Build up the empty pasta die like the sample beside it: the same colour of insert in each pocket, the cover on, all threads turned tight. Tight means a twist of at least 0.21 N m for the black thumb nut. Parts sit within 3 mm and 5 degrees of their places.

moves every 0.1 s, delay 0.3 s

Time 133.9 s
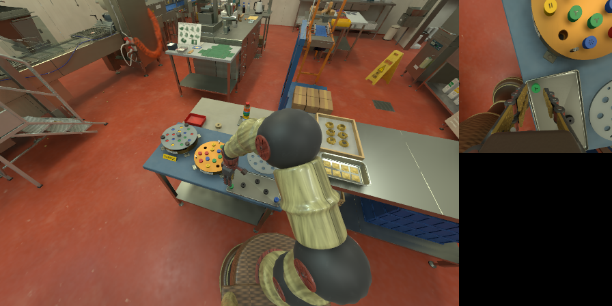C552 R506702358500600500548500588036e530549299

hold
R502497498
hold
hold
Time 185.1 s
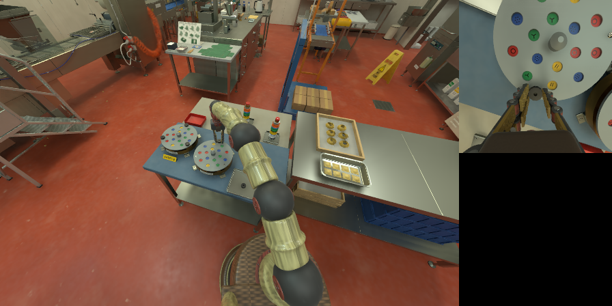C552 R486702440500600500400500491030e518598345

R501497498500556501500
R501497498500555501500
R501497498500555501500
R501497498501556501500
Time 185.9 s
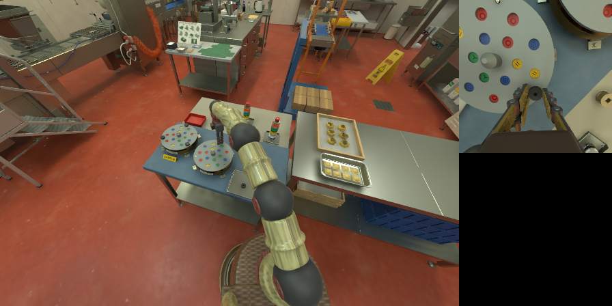C552 R486702440500600500472500596030e518598344

R501497498501555501500
R501497499501556501500
R501497499500556501500
R501497499500555501500
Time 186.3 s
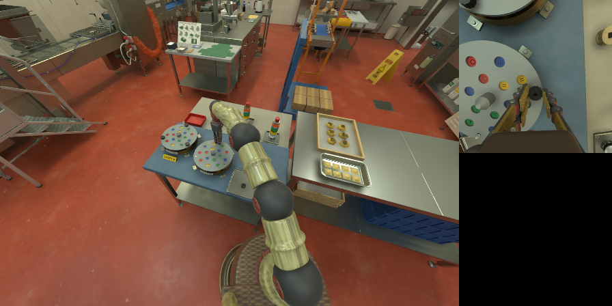C552 R486702440500600500552500586030e518598344

R501497498501555501500
R501497498501556501500
R501497498500556501500
R501497499500555501500
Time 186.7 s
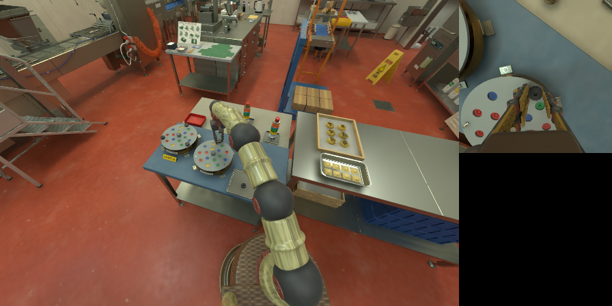C552 R486702440500600500598500520030e518598345

R501497499501555501500
R501497499501555501500
R501497499501555501500
R501497498501556501500
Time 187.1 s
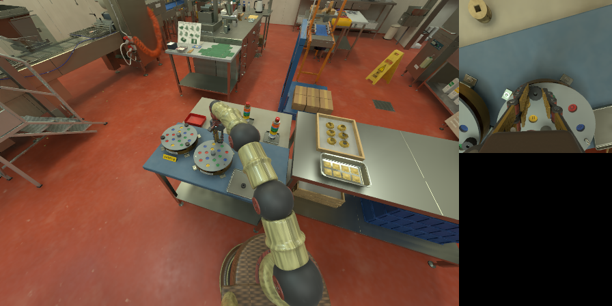C552 R486702440501600500580499441030e518598345

R501497498501556501500
R501497498501555501500
R501497498501555501510
R501497498501555500500
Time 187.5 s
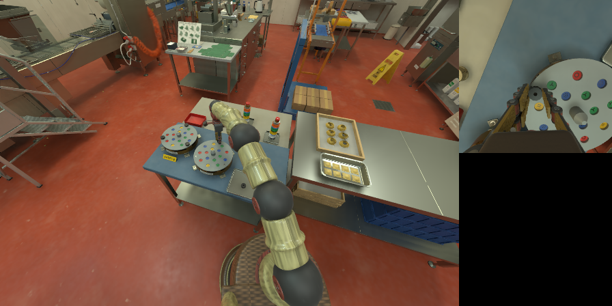C552 R486702440501600499510499401030e518599345

R501497498501548500500
R501497498501510500500
R501497498501468500500
R501497499501448500500
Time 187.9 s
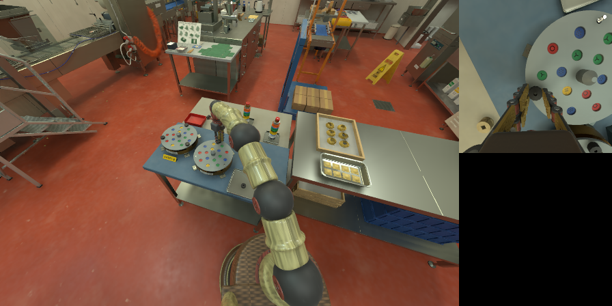C552 R486702440500600499434499425030e518599345

R502498500500444500500
R502500499500444499500
R501499499500445499500
R501498498500445500500
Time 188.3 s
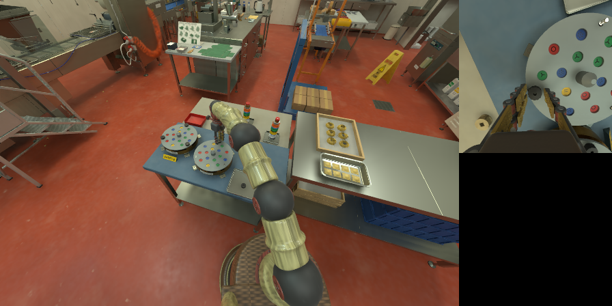C552 R486702440500600500454500411040e518598345

R501498498500445500500
R502498498500445500500
R501498498500445500500
R501498498500445500500
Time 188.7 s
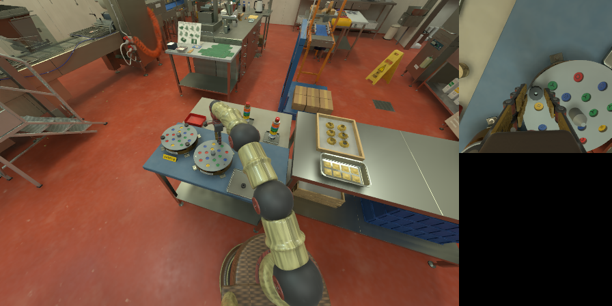C552 R486702440500600500535500406040e518598345

R501498498500444499500
R501498499500444499500
R501498499500445500500
R502498498500445500500
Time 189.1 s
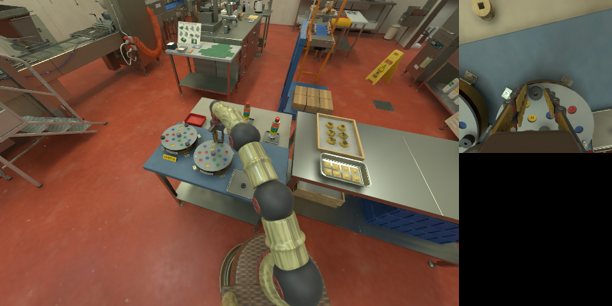C552 R486702440500600500593500462040e518598345

R502498498500445500500
R501498498500445500500
R501498499500445500500
R501498499501445500500
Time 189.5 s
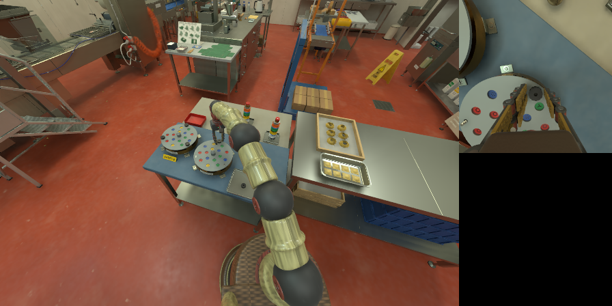C552 R486702440500600500590500543040e518598345

R501498498501445499500
R501497498500445499500
R501497498500445500500
R501498499500444500500
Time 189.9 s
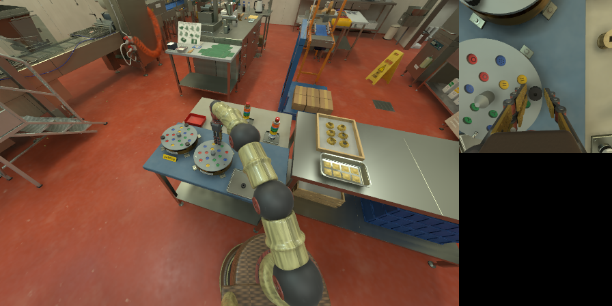C552 R486702440500600500529500596040e518598345

R502498498500444500500
R501498498500445500500
R501498498500445500480
R501498499501445499500
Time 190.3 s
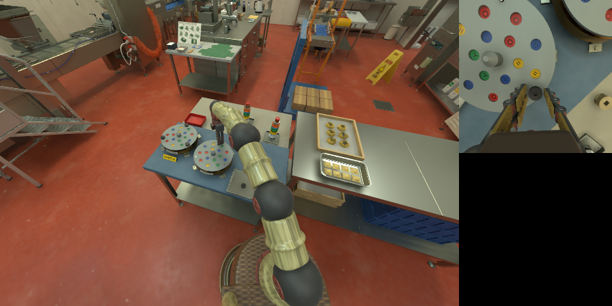C552 R486702440500600500449500586040e518598345

R501498499501449500500
R501498498500468500500
R502497498500488500500
hold
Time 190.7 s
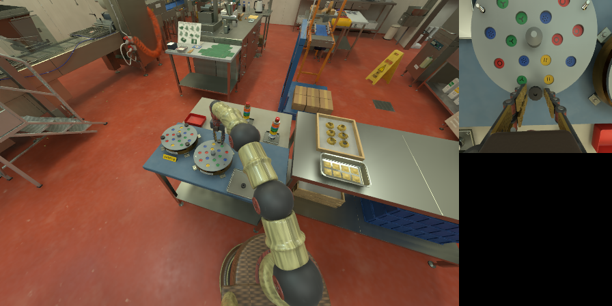C552 R486702440500600500402500520040e518598345

R501498498
hold
hold
R501498498500523500500
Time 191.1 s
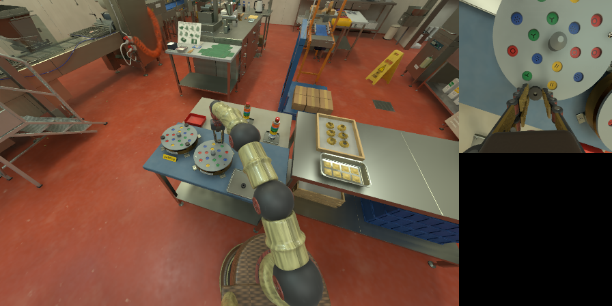C552 R486702440500600500400500491030e518598345

R501498498500547500500
R501498498500555501500
R501498498500555501500
R501498498500555501500
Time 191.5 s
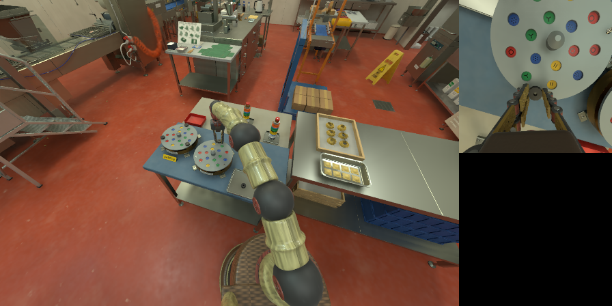C552 R486702440500600500400500504030e518598345

R501498498500555501500
R501498498501555501500
R501498498501556501500
R501498498501556501500
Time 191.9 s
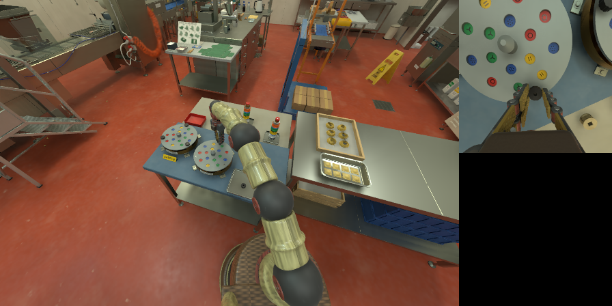C552 R486702440501600500436501577029e518598345

R501498498501555501500
R501498498501555501500
R501498498501555501500
R501498498501555501500
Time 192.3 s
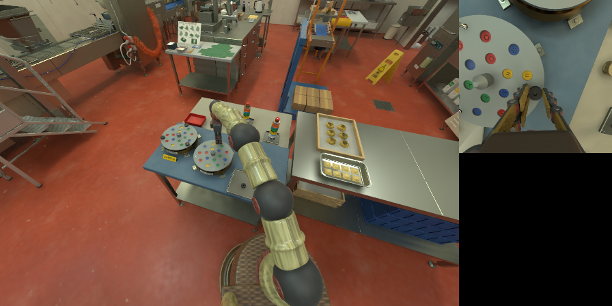C552 R486702440501600500513500599029e517599345

R501498498501556501500
R501498498500556501500
R501498499500555501500
R501498499500555501500
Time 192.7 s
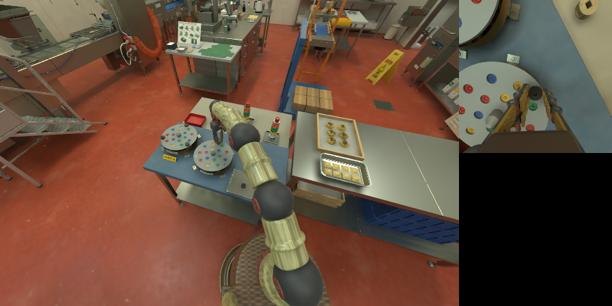C552 R486702440500600500582500557029e518598345

R501498499501555501500
R501498499501555501500
R501498499501556501500
R501498499501556501500
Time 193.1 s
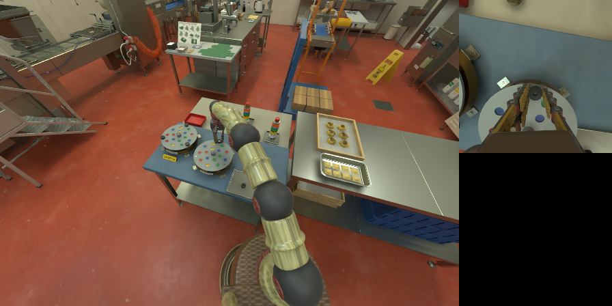C552 R486702440501600500598499478029e518599345

R501498499501555501500
R501498499501555501500
R501498499502555501500
R501498499502556501500
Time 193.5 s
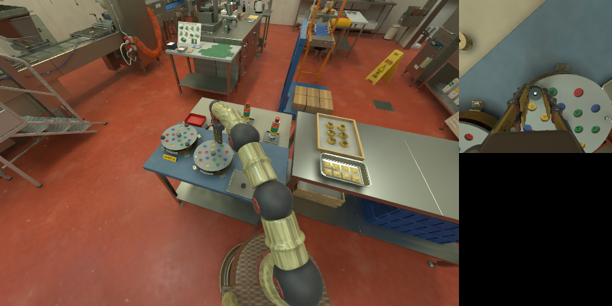C552 R486702440501600499549499413029e517599345

R501498499501556501510
R501498499501555500500
R501498499501548500500
R501498499501510500500
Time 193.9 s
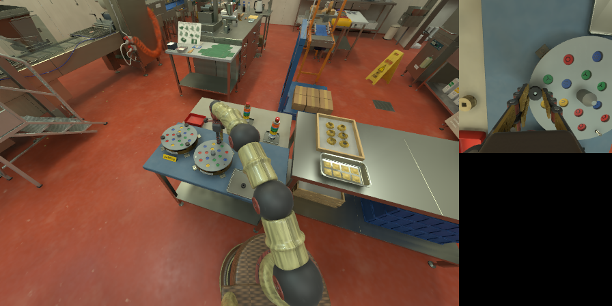C552 R486702440500600499469499405029e518599345

R502498498501470500500
R501498497500451500500
R501498498500447500500
R501498499500447500500
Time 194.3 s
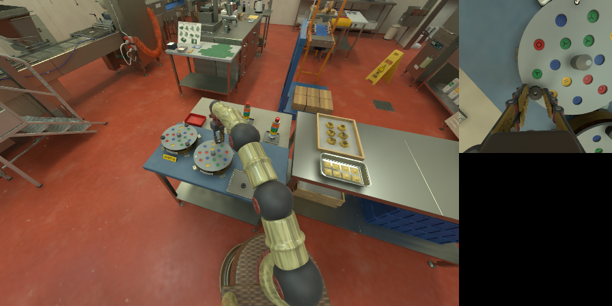C552 R486702440500600500424500435036e518599345

R501498498500447499500
R501497498500447499500
R501498498500447500500
R502498499500447500500
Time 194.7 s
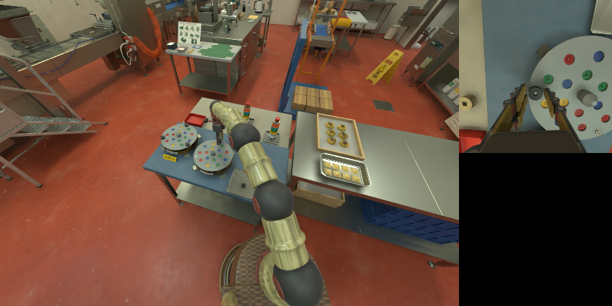C552 R486703440500600500490500401040e518599345

R502498499500447500500
R501498499500447500500
R501498498500447499500
R501498498500447499500
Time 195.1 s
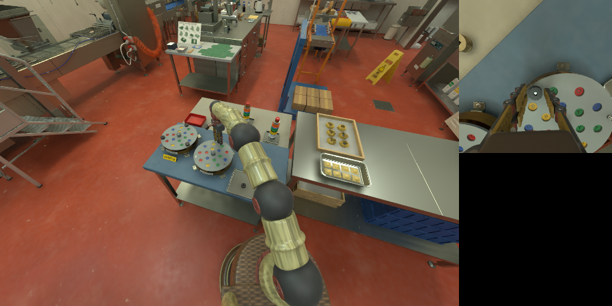C552 R486702440500600500564500423040e518598345

R501498498500447500500
R502498498500448500500
R502498498500448500500
R501498499500447500500
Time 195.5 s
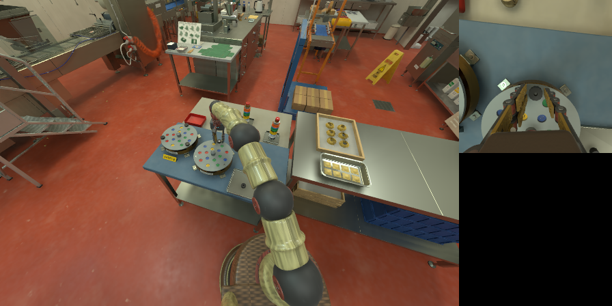C552 R486702440500600500600500492040e518599345

R501498499500447500500
R501498499500447499500
R501498498501447499500
R501498498501447500500
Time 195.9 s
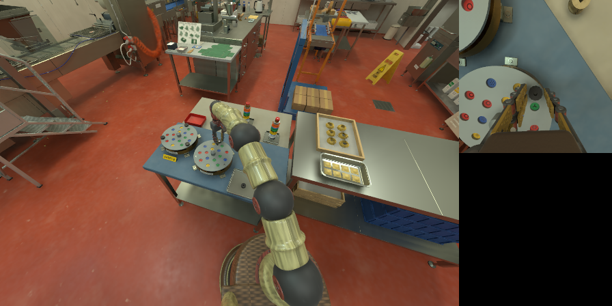C552 R486702440500600500576500565040e518599345

R501497498500447500480
R501497499500448500500
R501498499500451500500
R501498498500469500500
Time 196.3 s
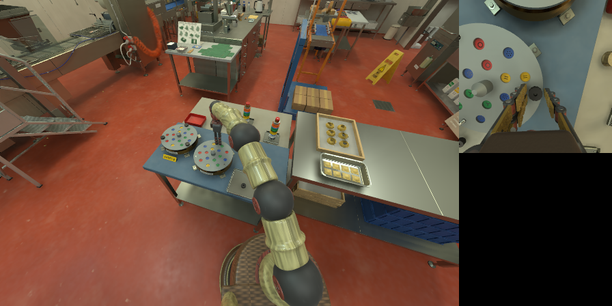C552 R486703440500600500506500600040e518598345

R501498498500489500500
hold
hold
hold
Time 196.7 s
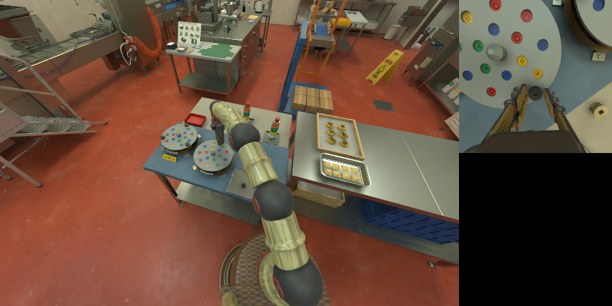C552 R486702440500600500444500583035e518598345

hold
R501498498500522500500
R501498498500543500500
R501498498500551500500
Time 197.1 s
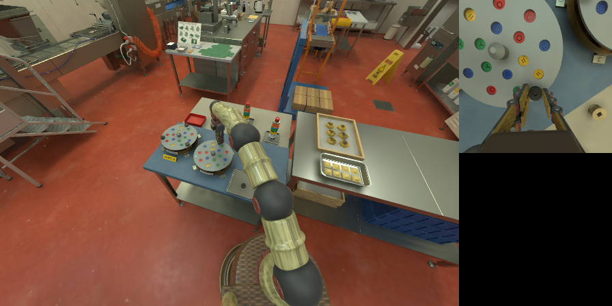C552 R486702440500600500443500582030e518598345

R501498498500552500500
R501498498500552501500
R501498498500552501500
R501498498500552501500
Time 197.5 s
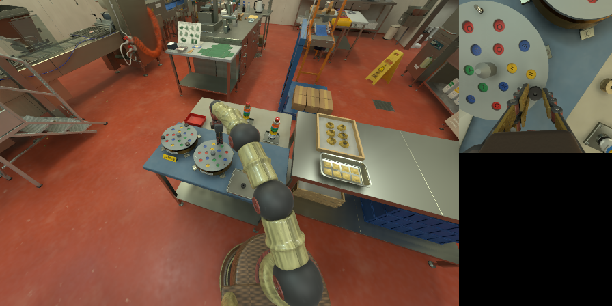C552 R486702440500600500490500599029e518599345

R501498498500552501500
R501498498500552501500
R501498498500552501500
R501498498501551501500
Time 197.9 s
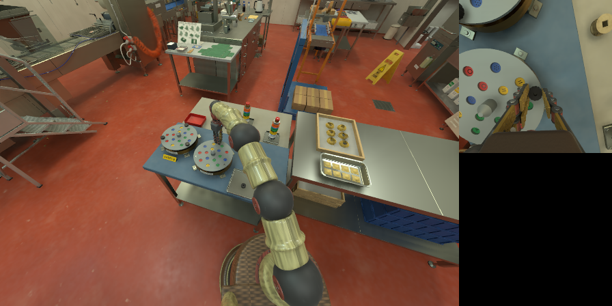C552 R486702440500600500563500578029e518599345

R501498498501551501500
R501498498500552501500
R501498498500552501500
R500498498500552501500
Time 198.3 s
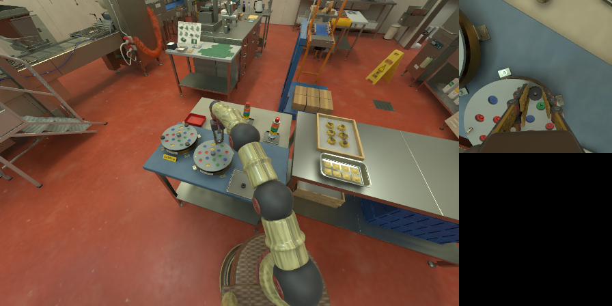C552 R486702440500600500599500512029e518598345

R500498499500552501500
R501498499501552501500
R501498499501552501500
R501498499501553501500
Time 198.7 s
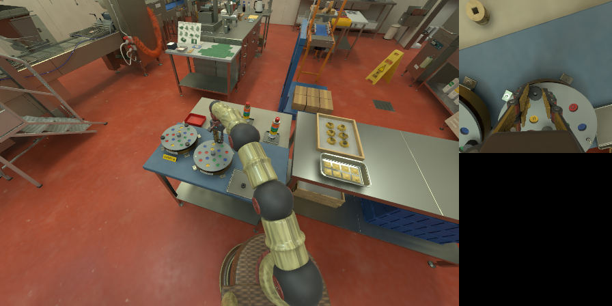C552 R486703440501600500579499438029e517599345

R501498499501549501500
R502498499501531501500
R502498498500512500500
hold
